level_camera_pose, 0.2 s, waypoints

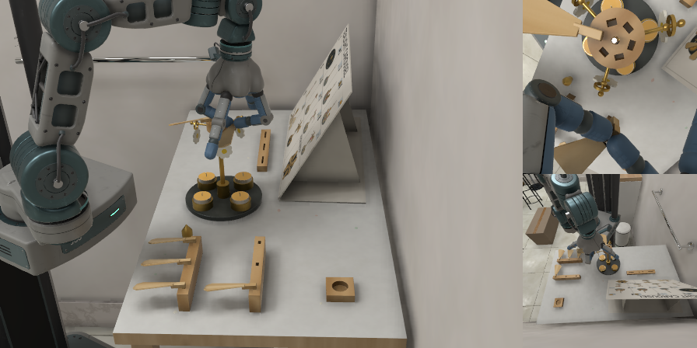R -74 600 1152, -8 100 -4, 95 6 -30, 1, tips 0 -10 127, 123 0 138, 0 10 124, -125 0 137. Base. Camera 803, -2 52 86, 100 3 0
R482650538492600496595506470001t500500500i500500500m500500500r500500500 B500500500

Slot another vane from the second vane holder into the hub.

R474647547497600495596502471000t500510491i503500497m500487487
